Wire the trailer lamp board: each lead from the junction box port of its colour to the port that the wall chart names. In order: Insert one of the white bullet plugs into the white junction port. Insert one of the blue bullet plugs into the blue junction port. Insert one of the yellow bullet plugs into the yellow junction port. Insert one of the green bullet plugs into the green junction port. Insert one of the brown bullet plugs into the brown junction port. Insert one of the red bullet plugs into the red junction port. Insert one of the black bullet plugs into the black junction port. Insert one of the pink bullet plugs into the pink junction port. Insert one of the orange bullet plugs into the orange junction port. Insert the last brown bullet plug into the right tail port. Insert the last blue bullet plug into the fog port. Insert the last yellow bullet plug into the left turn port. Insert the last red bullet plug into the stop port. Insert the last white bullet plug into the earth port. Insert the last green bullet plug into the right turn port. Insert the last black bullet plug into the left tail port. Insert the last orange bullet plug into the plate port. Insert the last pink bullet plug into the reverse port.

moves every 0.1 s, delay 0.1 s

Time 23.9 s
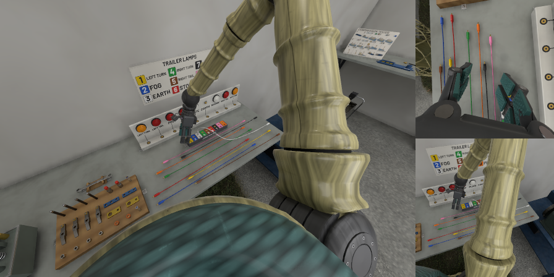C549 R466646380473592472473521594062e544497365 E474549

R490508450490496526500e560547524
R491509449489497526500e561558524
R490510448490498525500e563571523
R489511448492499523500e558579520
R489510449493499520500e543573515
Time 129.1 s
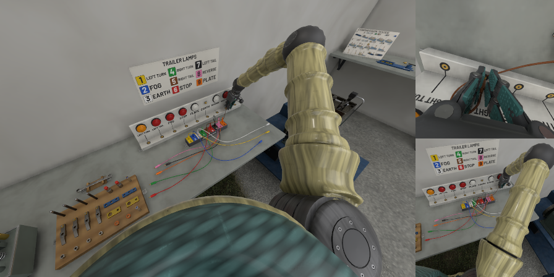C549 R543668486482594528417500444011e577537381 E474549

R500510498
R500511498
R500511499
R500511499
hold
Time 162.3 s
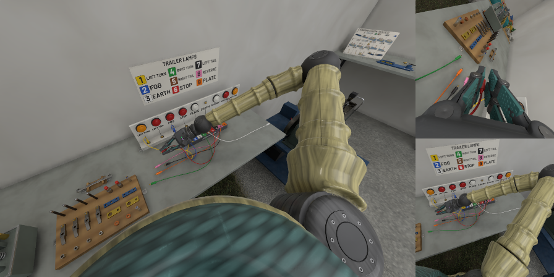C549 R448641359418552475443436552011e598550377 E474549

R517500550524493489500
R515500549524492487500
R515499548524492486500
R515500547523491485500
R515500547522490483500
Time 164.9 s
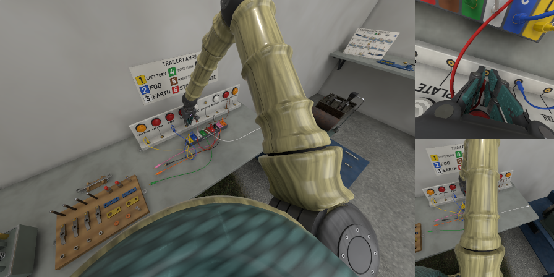C549 R465663434482595527417500444011e522509370 E474549

R498510499
R500507499
R501507499
R501508499
R500510498
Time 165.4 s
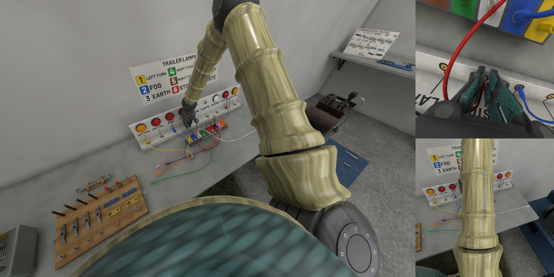C549 R464668434482594528417501444011e517512371 E474549

R500511498
R500512498
R500510499
R500510499
hold
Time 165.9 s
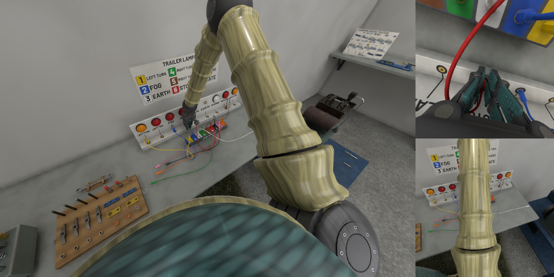C549 R464670434481594529417501444011e513514371 E474549

R500511499
hold
hold
hold
R500505499
R500501499498500498511
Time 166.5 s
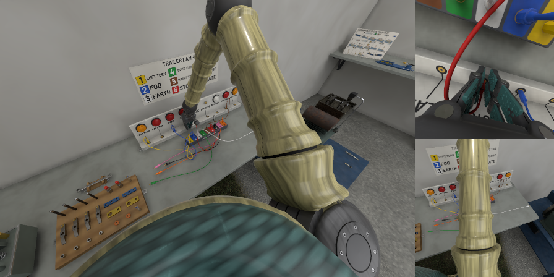C549 R464670434481594529417501444011e513514371 E474549

R500500499
hold
hold
R500499499
R501495498
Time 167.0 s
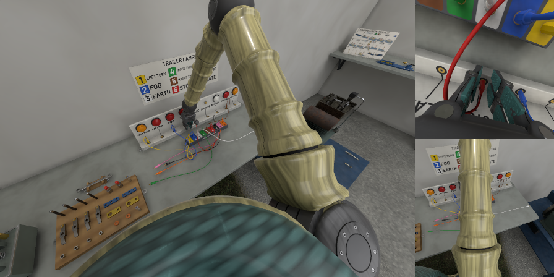C549 R464670434483594528417501444022e514514371 E474549

R502489497
R505479494500499500500
R508470491501498499500e514475489
R513460491503495496500e514465482
R518454491504492493500e514461476
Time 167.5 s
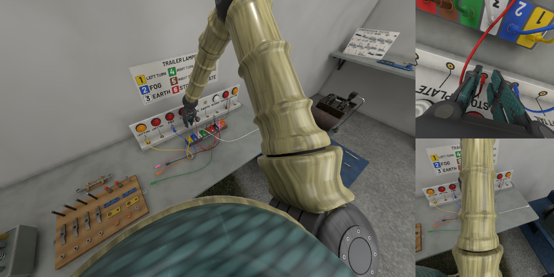C549 R467662431483594528418502443022e518506367 E474549

R523453493505489491500
R530458496506488488500
R538469501505488485500
R544481505504489483500
R549493508504490482500e492490489
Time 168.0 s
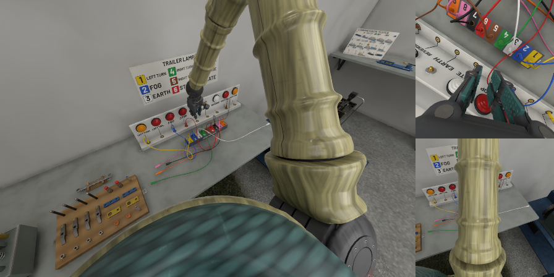C549 R484638429497593535435525428022e524487354 E474549

R554500511503491481500e485497493
R555502511502492480500e481501496
R555503511502492480500e477505498
R556504512502492479500e474508499
R556504512501492478500e471513501
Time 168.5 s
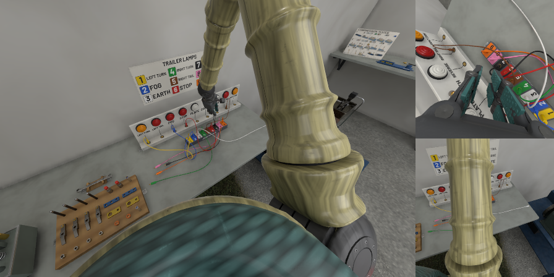C549 R513638434522588541461547421022e517485350 E474549

R556505511500492479500
R556505510499492479540
R556507509498492478500e471524510
R556509508497492478500e474529513
R556512506496492479500e475533514
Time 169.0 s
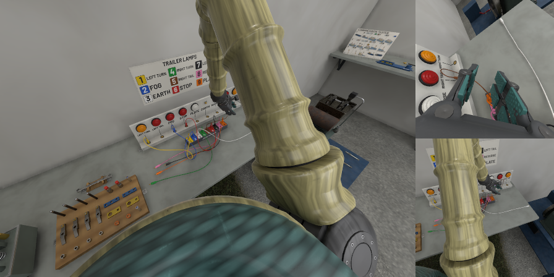C549 R544641439548575545494554416050e504494353 E474549

R556513504495492479500e478537516
R556512504495492479500e483539518
R557513504494492480500
R558514504494493480500
R558514503494493480500
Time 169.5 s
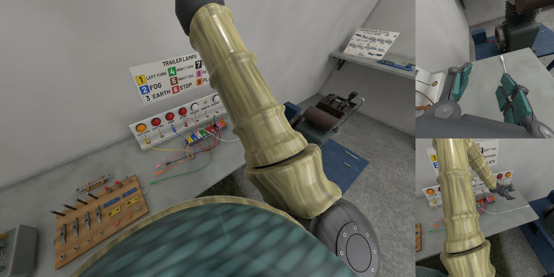C549 R575647442567558546525541412062e495512362 E474549

R558514503493492481500
R557515503493492481500
R552518504493492482500
R545522504492491483500
R534524504493491485500
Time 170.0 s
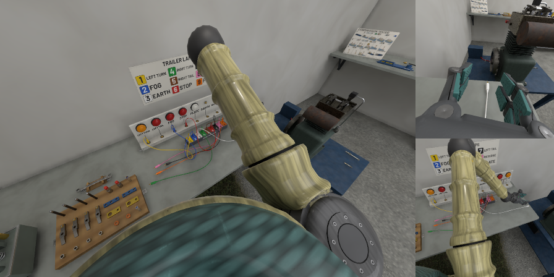C549 R604656444577540550547516414062e498535374 E474549

R523524503494492488500
R513520502495494492500
R506514502497495496500
R502506500498497498500
hold
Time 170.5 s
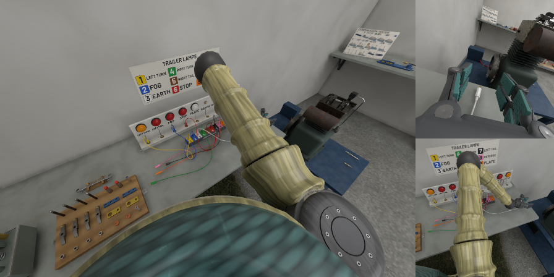C549 R614666446576533555559500419062e502554380 E474549

R499500500500500500500
hold
hold
hold
R500503500500501500460
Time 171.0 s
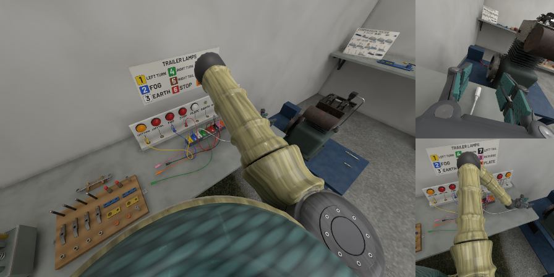C549 R613666446576533556559499419062e502554380 E474549

R500507501500503500460
R500514503500504500461
R501518503500504500500
R501517502500503500500
R500513500500502500500
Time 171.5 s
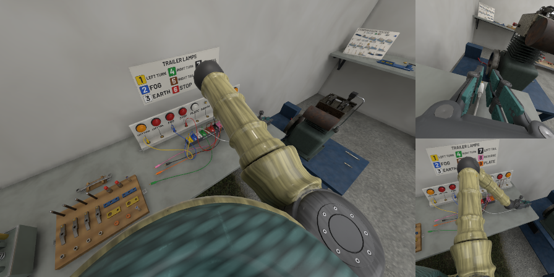C549 R614673447579533551554499416017e501561381 E474549

R499508500
R500505499
R500502499
R500502499500500500500
hold
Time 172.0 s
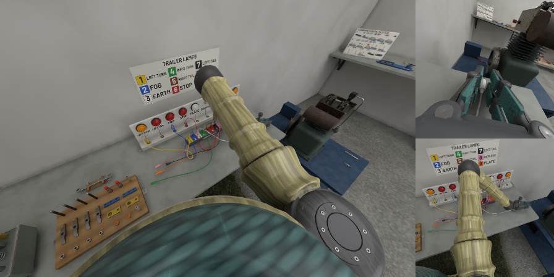C549 R614676448580533550553500415017e501565382 E474549

hold
hold
R500501500
R500500500499500500483
hold
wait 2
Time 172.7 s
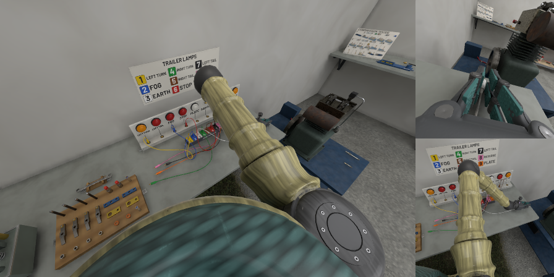C549 R614676447580532550553499415011e500565381 E474549

R500499499
R499496499
R497491499500501501500
R491482499502502502500
R484473499504503504500e494469494
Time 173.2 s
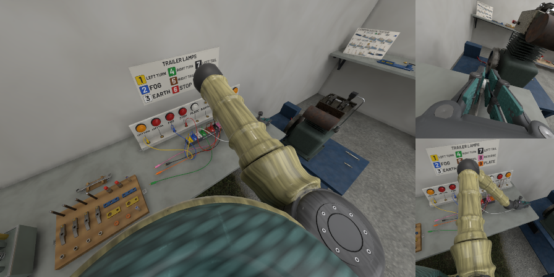C549 R613674447580533550553500415011e500563381 E474549

R474466502507506508500
R466462504509508512500
R460459506511510515500
R456459506512511517500e498439480
R454461507513511519500e505438479
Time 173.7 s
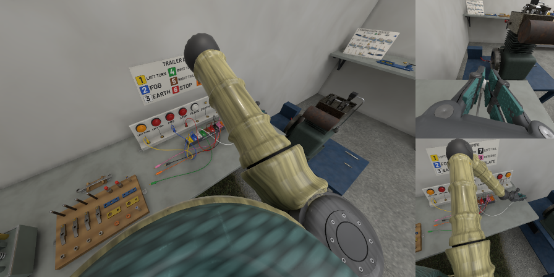C549 R598657448579540546541521411011e495540374 E474549

R454464507512511520500e513439479
R453471505510511522500
R451479504509510523500
R449488503507510524500
R447494502505510525500e543462491
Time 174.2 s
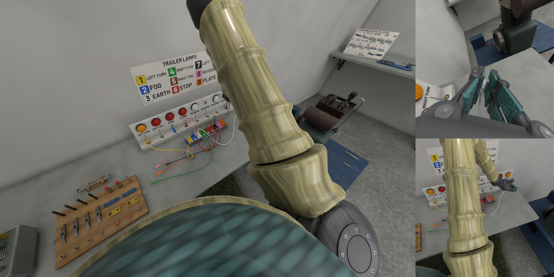C549 R570639451566562541505551414011e502509364 E474549

R448497502504509526500e549468494
R448499502503509527500e550475496
R448499502502510527500e551482499
R448499502502510526500e551488502
R448500502501510526500
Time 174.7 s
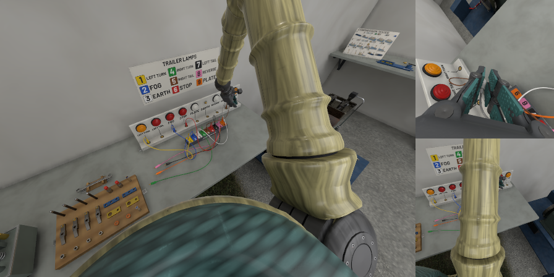C549 R542638452538585537465550421011e524494360 E474549

R448502502500509526500
R451504504499510526500
R454509505498511525500
R461518508497512523500
R470526512496512521500
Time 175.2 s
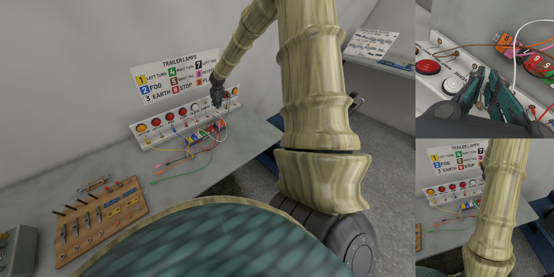C549 R517640454506594532435528429011e547496364 E474549

R479532513496511518500
R486535513497510515500
R491531509498508510500
R494525506499505505500
R497516503500502502500e503517508
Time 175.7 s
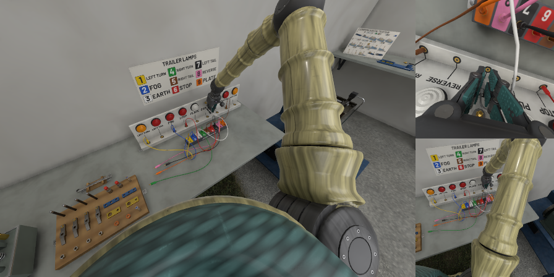C549 R505658460483595527418502443011e559515375 E474549

R499510501e503510504
Re501504502
R500501500
hold
hold
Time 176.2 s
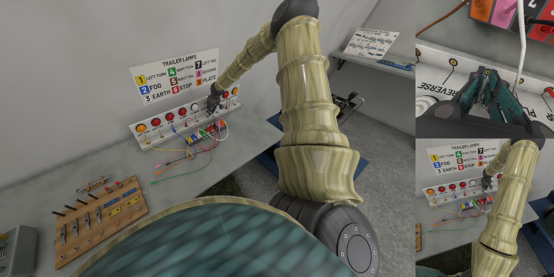C549 R505662461482595527417501444011e560519377 E474549

hold
hold
R497506497
R494512495
R495513496
R498510498
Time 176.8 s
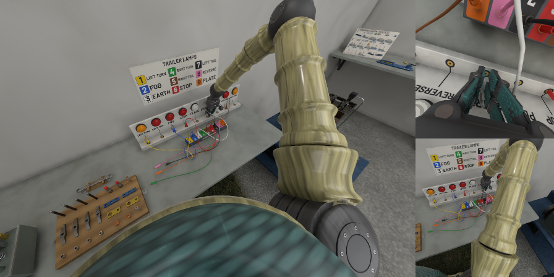C549 R504664460482594528417501444011e558521378 E474549

R500507499
R500506499
R500507499
R500509499
R501512498499500500500
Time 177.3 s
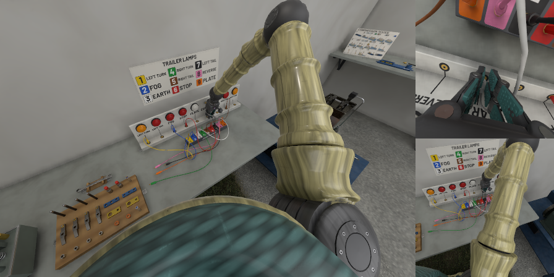C549 R504668460482594528417501444011e556523380 E474549

R501512498
R501513499
R500512499
hold
R500510499
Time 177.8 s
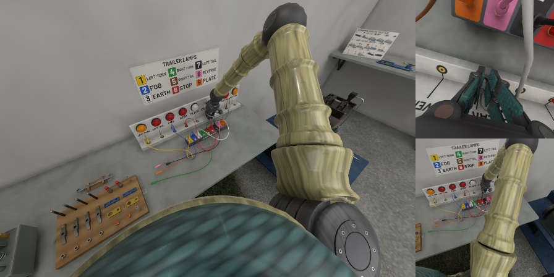C549 R504671460481594529417500444011e556524381 E474549

hold
hold
R500505499
R500501499498500499511
R500500499
hold
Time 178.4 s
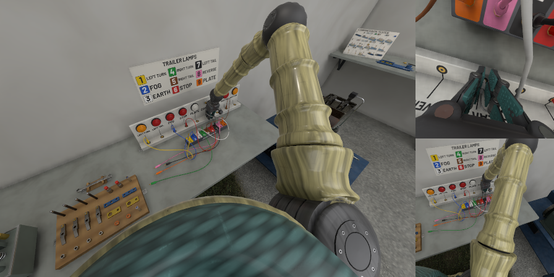C549 R504671460481594528417500444013e556524380 E474549

hold
R500498499
R501495498
R502489496
R503479492499501501500
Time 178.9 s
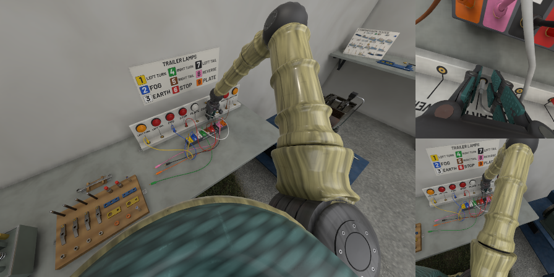C549 R504670459482594528417500444022e556523379 E474549

R504469488499502503500
R505459484498505507500
R504453479497509511500
R499454474495512515500
R493459469493513518500
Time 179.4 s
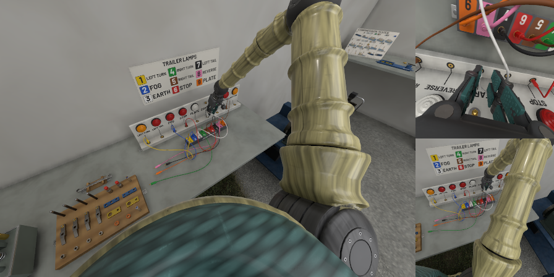C549 R506652452474593527413490451022e569510371 E474549

R486471465490513519500
R479483461487512520500
R473494459485511521500e551529496
R471501458484511521500e549539500
R471505458483510520500
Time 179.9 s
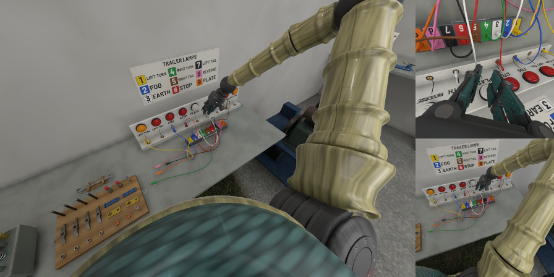C549 R497638433448583519415452478022e595511363 E474549

R471505459482509520500
R470505458481509519500
R470504458481509518500
R469504457480508516500
R468506455480506514540
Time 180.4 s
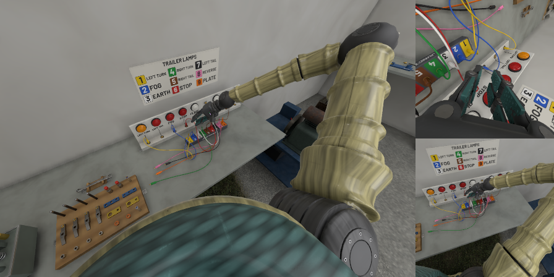C549 R481641410424565506436424514022e613535365 E474549

R467507453479505511500
R468509452479505509500
R469511450479504507500
R471512449478503505500
R471513449478502503500
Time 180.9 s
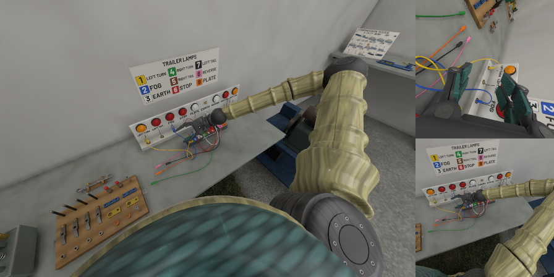C549 R463645384413550493454426549062e615556370 E474549

R471514449478501502500
R470514449478501501500
R470514450478502501500
R470514449478501500500
R471514451478501499500
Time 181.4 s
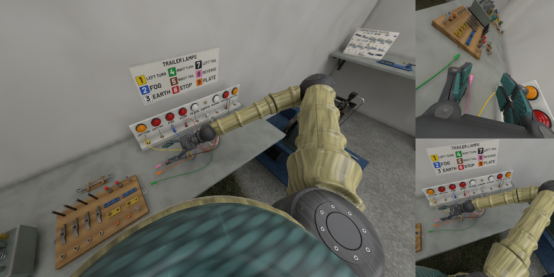C549 R447652357411541477458451576062e604574377 E474549

R472517456478502497500
R474521462479503496500
R479524473481504496500
R485525483484505496500
R490520491489504497500
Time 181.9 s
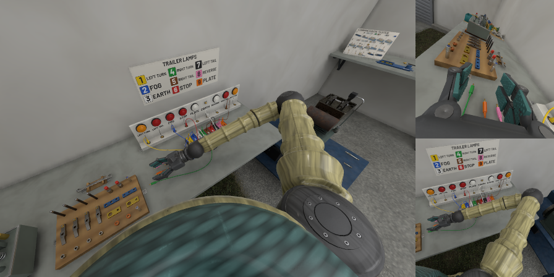C549 R434661337412535467460483590062e590594381 E474549

R494514496493503498500
R497507499
R499502499499501499500
hold
R500500499500500500500
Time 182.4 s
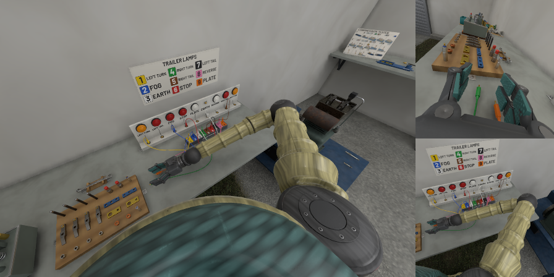C549 R430669333412534467464499593062e587602381 E474549

hold
R500500500
hold
hold
R499504500500499500460
R498509499500498500460
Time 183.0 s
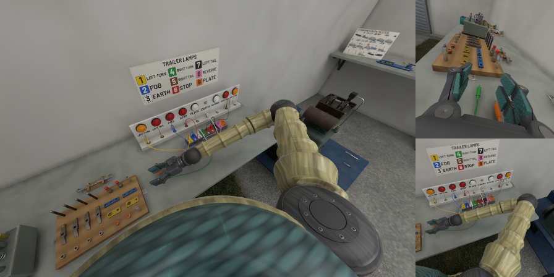C549 R430669333412534467465499593062e587602381 E474549

R496514498500498500460
R495518498500497500478
R497518499
R498514499500499500500
R499509499500499500500
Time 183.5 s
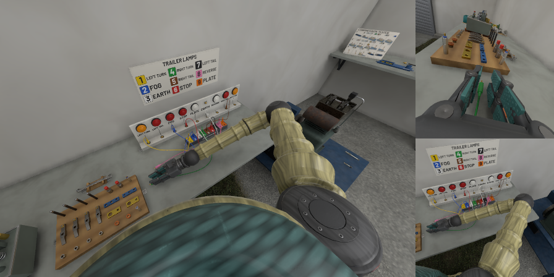C549 R429675333413534463461499592022e583605381 E474549

R500505499
R500503500
hold
hold
hold
hold
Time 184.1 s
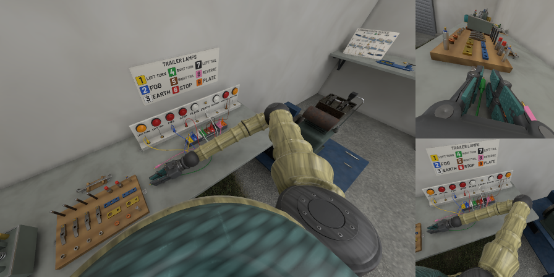C549 R428679333414533462460499592017e582607381 E474549

R500501500500500499491
R500501500500500499491
R500501500500500500492
R500501500500500500494
R500501500500500500494
R500501500500500500494
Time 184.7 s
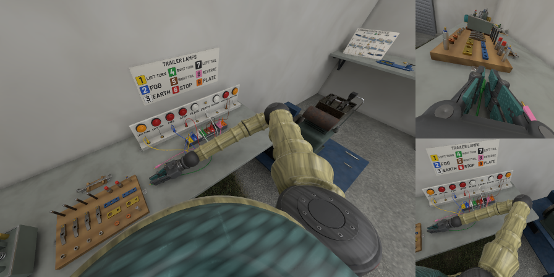C549 R428679333414533462460499592011e582607381 E474549

R500499500
R501495500
R505487504501501499500
R510479510503501498500
R515475516505500497500
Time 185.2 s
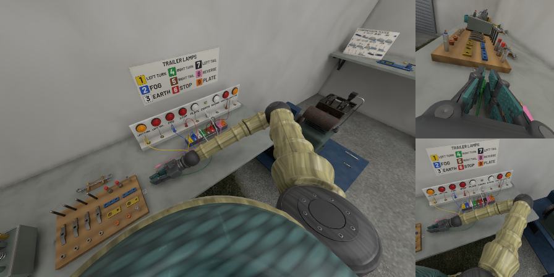C549 R429676333413534463460499592011e584604381 E474549

R519475521508500496500
R521476524509500495500
R522477526510500495500
R522478528511500494500
R522479529511500494500
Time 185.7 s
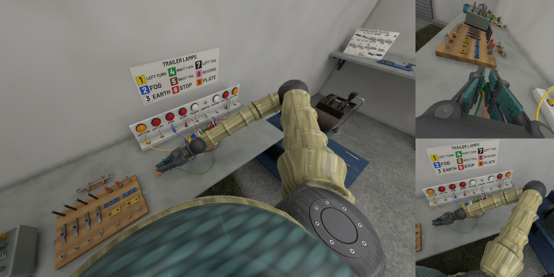C549 R440663345416544470461488591011e590577383 E474549

R523479529512501495500
R524479530514501495500
R526478530515500495500
R526477531516500495500
R527477533517501495500
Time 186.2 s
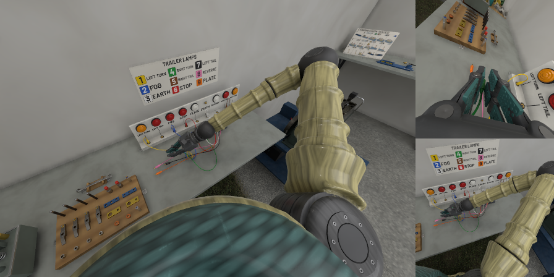C549 R453651361420557483460470587011e596547378 E474549

R530478536519501494500
R534479539521500494500
R536484541522500494500
R537490541521501494500e512469478
R539496542521501493500e510476481
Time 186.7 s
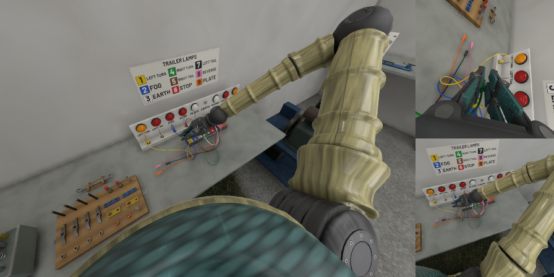C549 R471640381425566506457445572011e604523366 E474549

R540500542521501492500
R540503542521501492500
R540503543521500492500
R541504543520500492500
R541504543519499492500
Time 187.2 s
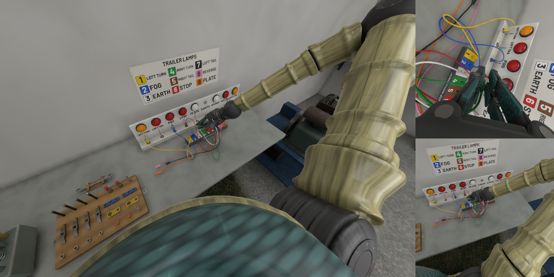C549 R491639401433568530450429550011e612516357 E474549

R541504544519499492500
R541504545518499492500
R541504544516498491500
R541503545515498490500
R540502545513498488500
